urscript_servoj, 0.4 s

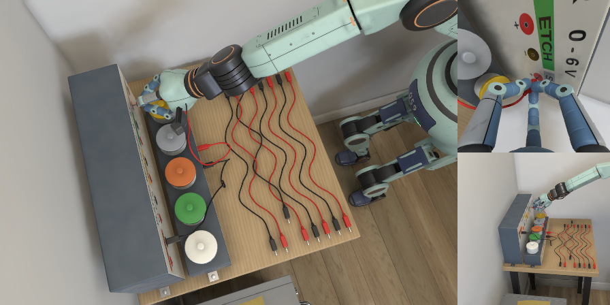R joints 1 37 73 125 -15 -87, 777 -65 197, 77 -22 -60, 36 -62 70, 4, tips 0 -13 145, 3 2 141, -12 6 145. Torso joints 229. Camera 668 385 1026, -6 -33 -94, -97 22 -2
servoj([0.0158, 0.6433, 1.2676, 2.1758, -0.2541, -1.5157])
rq_move(248)
set_thumb([0.000, -0.013, 0.145])
set_index([0.003, 0.002, 0.141])
set_middle([-0.012, 0.006, 0.145])
set_torso([0.229])

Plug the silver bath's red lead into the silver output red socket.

servoj([0.0205, 0.6620, 1.2400, 2.2070, -0.2415, -1.5634])
rq_move(251)
set_thumb([-0.001, 0.005, 0.135])
set_index([-0.009, -0.006, 0.132])
set_middle([0.009, -0.009, 0.130])
